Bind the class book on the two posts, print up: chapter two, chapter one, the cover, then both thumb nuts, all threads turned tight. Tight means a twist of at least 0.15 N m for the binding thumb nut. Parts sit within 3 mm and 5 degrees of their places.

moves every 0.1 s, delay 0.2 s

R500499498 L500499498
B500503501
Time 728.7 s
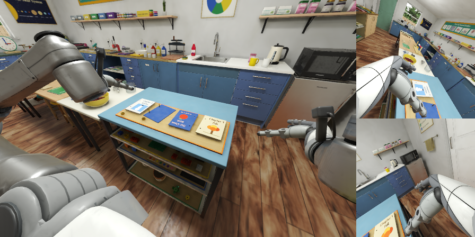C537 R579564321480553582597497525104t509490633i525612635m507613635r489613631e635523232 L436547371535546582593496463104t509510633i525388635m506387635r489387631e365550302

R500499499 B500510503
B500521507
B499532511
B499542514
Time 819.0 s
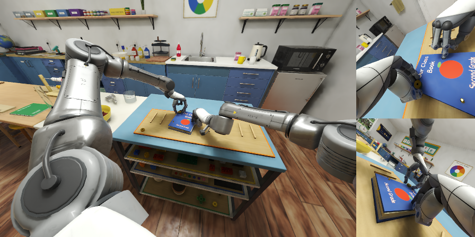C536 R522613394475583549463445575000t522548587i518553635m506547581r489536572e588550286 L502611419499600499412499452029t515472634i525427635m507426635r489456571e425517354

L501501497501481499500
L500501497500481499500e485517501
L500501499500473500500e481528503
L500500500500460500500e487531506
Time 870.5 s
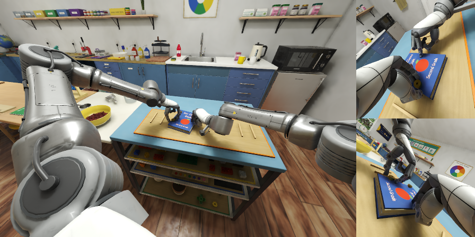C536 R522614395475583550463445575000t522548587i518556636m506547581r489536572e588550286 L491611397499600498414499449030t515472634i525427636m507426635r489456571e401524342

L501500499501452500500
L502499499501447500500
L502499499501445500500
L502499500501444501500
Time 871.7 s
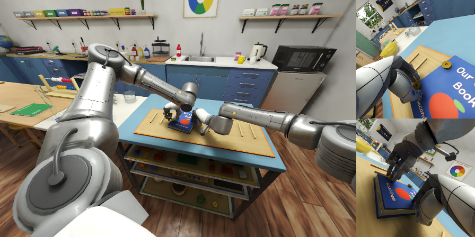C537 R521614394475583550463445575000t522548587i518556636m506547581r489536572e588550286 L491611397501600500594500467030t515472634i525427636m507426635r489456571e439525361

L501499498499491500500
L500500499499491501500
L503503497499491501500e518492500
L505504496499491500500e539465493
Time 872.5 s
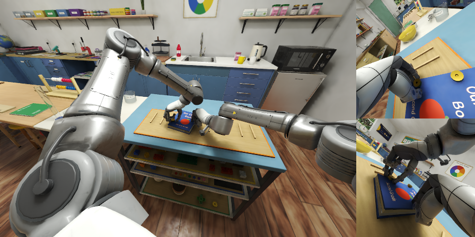C536 R521614395475583550463444575000t522548587i518556636m506547581r489536572e588550287 L491611396500600499600500499029t515471634i525427636m507426635r489457571e457510357

L500499500500493500500e521492495
L501499499500497500500t500499499
L500499499
hold
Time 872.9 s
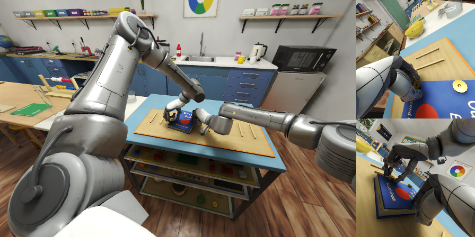C537 R521613394475583550463445575000t522548587i518556636m506547581r489536572e588550286 L491611397500600500599500511030t515472635i525427636m507426635r489457571e464506355

Lt500499500i500501500
Lt501496500i500504500m500503501
L501500499500502500500t501495500i500506500m500504501e498505503
L501500499500503500500t501495500i500506500m500505500e495506504
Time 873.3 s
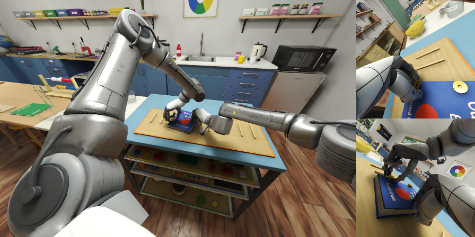C537 R521613394475583550463445575000t522548587i518556636m506547581r489536572e588550286 L491611397500600500599500511027t515471634i525428636m507427635r489457571e464506355

L500500500500505500500t500499500i500504500m500506500e494506504
L500501499500517500500t501489497i499505498m499506498r500500499e480511505
L500501499500536500500t502476491i498511496m499510495r500500497e457520507
L500500499500549499500t503469487i498514494m499512493r500500497e441529507
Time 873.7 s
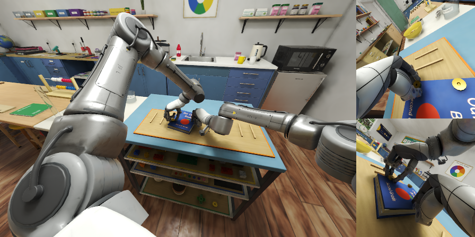C537 R521614394475583550463445575000t522548587i518556636m506547581r489536572e588550286 L491611397500600499600500504019t515468634i525433636m507432636r489457571e461507356

L499499500500553499500t503470487i498515494m499512494r500500497e438530503
L499499500501554499500t503469487i498517494m499514494r500500497
L500499500501554499500t503469487i498516494r500500497
L500499499500554499500t503470488i498515495m500512495r500500497e445514485
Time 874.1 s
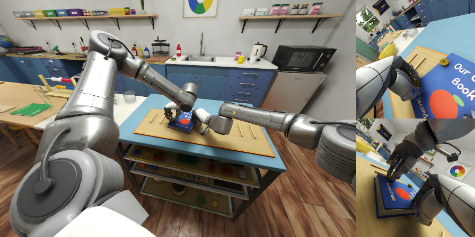C537 R521613394475583550463445575000t522548587i518556636m506547581r489536572e588550286 L491611396500600499573500432015t516465633i525434635m506434634r489456567e435518357

L500499499500554499500t502473489i497513495m501511495r500499497
L500499499500554499500t501476491i497512496m501510496r500499497
L500499499500554499500t501478492i498511496m500509496r500499497
L500499499500554499500t501480493i499510497m500508497r500499498
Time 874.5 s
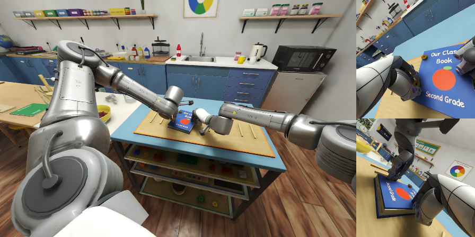C537 R522613395475583550463445575000t522548587i518556636m506547581r489536572e588550286 L491611396499600499504499400015t516465634i525434635m507434635r489456563e414523350

L500500499500554498500t500481494r500499499
L500499500500549498500t500482494i498509497m500507497r500498499
L500499500500541499500t500483494
L500499500500534499500t500483494
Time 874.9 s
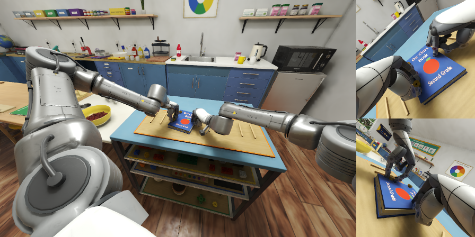C537 R522613395475583550463445575000t522548587i518556636m506547581r489536572e589550286 L491611396499600499434499425016t516466634i526434635m507433635r489454561e401525342

L500499500500532499500t500481494i498510497m500508497
L500500500500531500500t501477492i498511496m500509496
L500500500500531500500t501476492i498512496
L500499499500531501500t501477492
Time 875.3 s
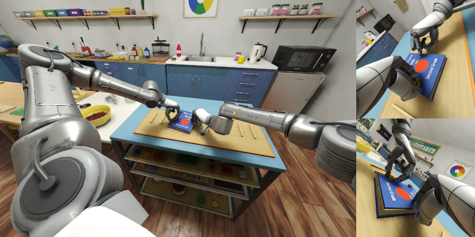C536 R522613395475583550463445575000t522548587i518556636m506547581r489536572e588550286 L491611397500600500407500464016t516466634i525434635m507434635r489453560e403523343

L500499499499537501500t500478492
L501499499499544501500t500479492
L501499499499550500500t500480493i498512496
L501499499499553500500t500480493
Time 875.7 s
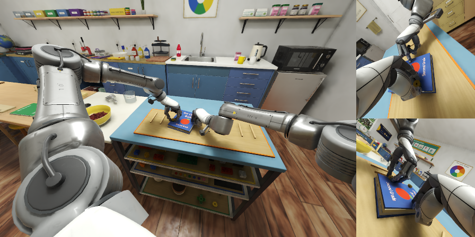C537 R522613395475583550463445575000t522548587i518556636m506547581r489536572e588550286 L491611397500600500401500516016t516465634i525434635m507433635r489453560e410525348

L501499499499554501500t500480493i498511496m499509497e546514527
L501499499499554501500t500480493m499508497
L501499499499554501500t500480493e549512521
L501499499500554501500t500481493
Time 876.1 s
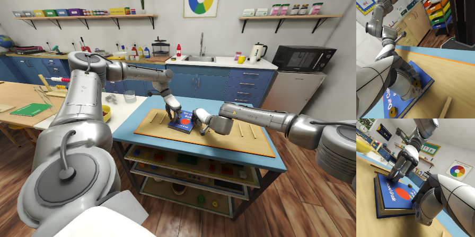C537 R522614394475583550463445575000t522548587i518556636m506547581r489536572e589550286 L491611396501600500440500580016t516466634i525434635m507434635r489453560e426531358

L501499498500554502500t499481494
L500499498500554502500t499481494e537507510
L500499499500554502500t499480493
L501499499501554502500t499480493i499510497m500507497e524501504
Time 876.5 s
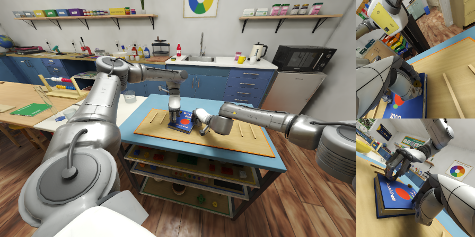C537 R522614394475583550463445575000t522548587i518556636m506547581r489536572e589550286 L491612396502600500513500599016t516466634i525434635m506434635r489453560e441534363

L500499499501554502500t499480493
L500499499501554502500t499479493
L500499499501541502500t499480493e503498500
L500499499501520501500t499480493
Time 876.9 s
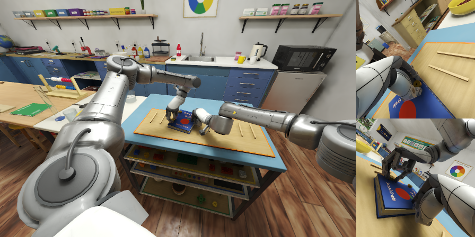C537 R521613394475583550463445575000t522548587i518556636m506547581r489536572e588550286 L491611396501600499579500561016t516466634i526434635m507434635r489453560e446533364

Lt499481494
Lt499481494m500507497
Lt499482494i498509497m500506497
L500498499t499491498i499504499m500503499
L500497499500498501500t500501500i501500500m500501500
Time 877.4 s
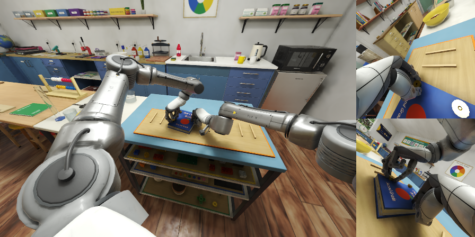C537 R521613394475583550463445575000t522548587i518556636m506547581r489536572e588550286 L491611396501600499589499546016t516466634i526434635m507434635r489453560e446533364

L500497499500497501500i500499500m499500500
L500498500501497501500m500499500
L500498500501493501500t500500499i499499500
L500499499501486501500t500501500i500499500m500499500
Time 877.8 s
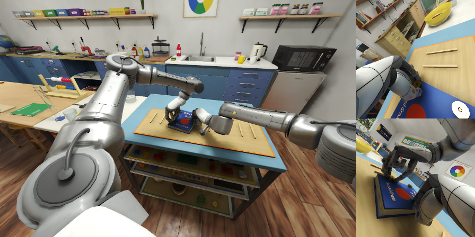C537 R521613394475583550463445575000t522548587i518556636m506547581r489536572e588550286 L491611396501600499587500549019t516468634i526432636m506432635r489453560e446533364

L499499499500473501500t499505500i500495500m500495500r500501501
L499499500500459500500i500494499r500502505e502502501
L499499500500451500500r500503507
L500499500500449500500t500501500i500499500r500502507
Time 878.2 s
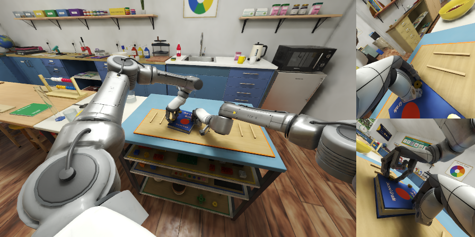C537 R521613394475583550463445575000t522548587i518556636m506547581r489536572e588550286 L491611396500600500563500578028t515472634i526428635m507428636r489454562e446533364

L499500500500448500500r500501506e483500497
L499500500500447500500
L499499499500448500500
L499499499500448500500r500500501e464493488
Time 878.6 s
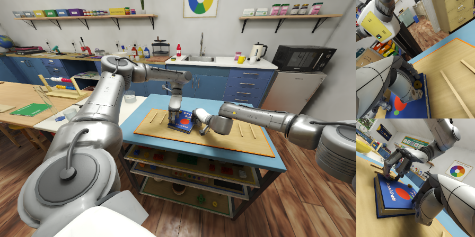C537 R521613394475583550463445575000t522548587i518556636m506547581r489536572e588550286 L491611396500600500492500600030t515473634i526426635m507427636r489457570e438533362

L499499499500448499500
L500499499500448499500
L499500499500448499500e459489478
L499500499501447500500
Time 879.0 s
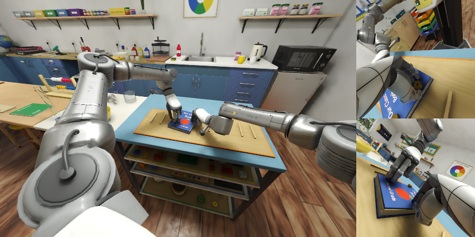C537 R521614394475583550463445575000t522548587i518556636m506547581r489536572e588550286 L491611396499600500426500567030t515473634i526426635m507427636r489457571e422529356

L499499499501451500500
L500499499501456499500
L500500499501461499500e481489483
L500500498501465499500
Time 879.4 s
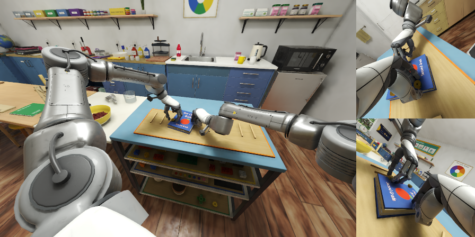C537 R522613394475583550463445575000t522548587i518556636m506547581r489536572e588550286 L491611397499600499400499502030t515473634i526427635m507427636r489457571e408525347

L501499497501468499500
L501500497501470500500e487509493
L501500497501470500500
L501500498501467500500
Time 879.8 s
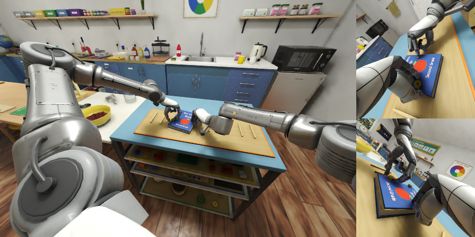C536 R522614395475583550463445575000t522548587i518556636m506547581r489536572e588550286 L491611397499600498408499460030t515473634i526427635m507427636r489457571e403522343

L502499498501464499500
L502499499501459499500
L501500499501453500500
L501500500501449500500
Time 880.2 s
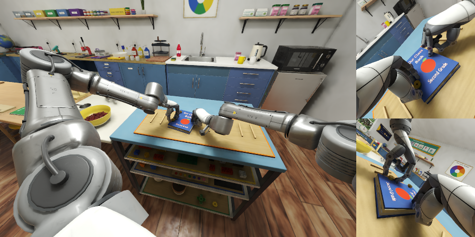C537 R522613395475583550463445575000t522548587i518556636m506547581r489536572e588550286 L491611396500600499446499416030t515473634i526427635m507427636r489457571e401527343

L502499500501448500500e537498525
L501500499500448501500
L501500499499448502500
L501500499499448502500e550494522
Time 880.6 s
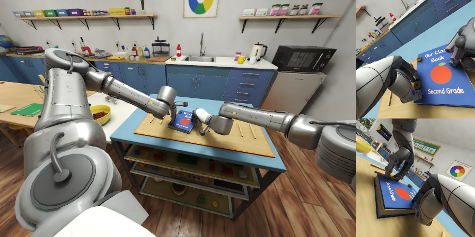C537 R522614395475583550463445575000t522548587i518556636m506547581r489536572e588550286 L491611397501600500518500402030t515473634i526427635m507427636r489457571e414527352

L501499499500448502500
L500499499500448502500
L500500499499448501500e544500513
L501500498499461501500
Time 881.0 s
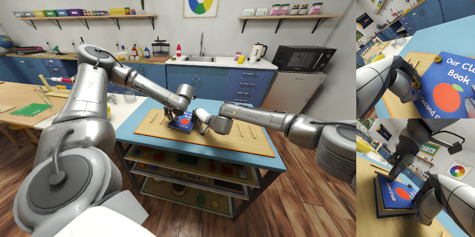C537 R521613395475583550463445575000t522548587i518556636m506547581r489536572e588550286 L491611397501600501580500441030t515473634i526427635m507427636r489457571e432525359

L502499498499481501500
hold
hold
L500499499m500501500
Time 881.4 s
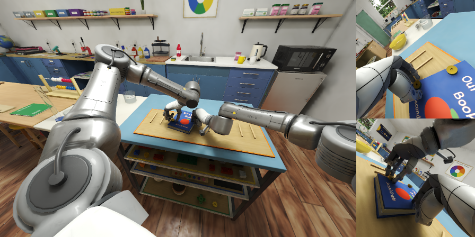C537 R521614394475583550463445575000t522548587i518556636m506547581r489536572e588550286 L491611397500600500596500473030t515473634i526427635m507427636r489457571e440525361

L500500499500501500500t500497500i500504500m500504500
L500501499500503500500t501496500i500505500m500506500
L500501499500504500500t501496500i500505500m500506500
L500500500500508500500t501496501i500505500m500504500
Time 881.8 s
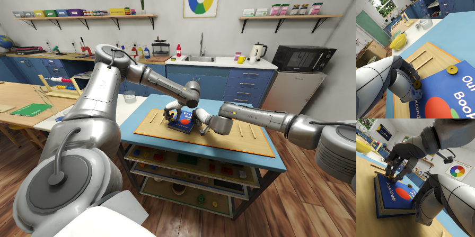C537 R521614394475583550463445575000t522548587i518556636m506547581r489536572e588550286 L491611396500600500596500471024t515470634i526430635m507430636r489457571e440525361

L500499500500525500500m500501500
L500499500500542500500t500496499i499503499m500504498
L500500499500551500500t501483494i498508497m499510496r500500498e462500488
L500500499500553500500t503472489i498513495m499515493r500500497
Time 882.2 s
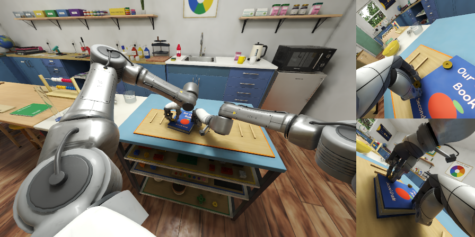C537 R521614394475583550463444575000t522548587i518556636m506547581r489536572e588550286 L491611397500600500580500440019t515468635i526433636m507433636r489457571e433526359

L500499499500553499500t502475491i498511496m500512495r500500497
L500499499500553499500t502476491i498512496m500513495r500500497
L500499499500554499500t502477492r500500497
L500499499500554499500t501478493i498511497m499512495r500500497e461501475
